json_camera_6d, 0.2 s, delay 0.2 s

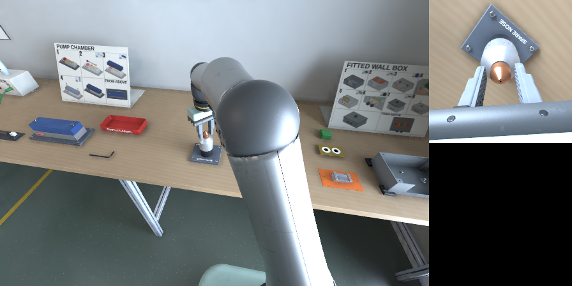R -34 -37 695, 0 70 71, -82 40 -40, 35. Base. Head 10 46. Camera 594, 0 -70 -72
{"arm": {"position": [-0.034, -0.037, 0.695], "rotation": [0.569, 0.584, -0.579, -0.823, 0.402, -0.402], "gripper": 0.035}, "base": [0.000, 0.000, 0.000], "head": [0.168, 0.798]}

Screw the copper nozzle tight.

{"arm": {"position": [-0.034, -0.036, 0.697], "rotation": [0.604, 0.567, -0.560, -0.797, 0.428, -0.426], "gripper": 0.035}, "base": [0.000, 0.000, 0.000], "head": [0.168, 0.797]}
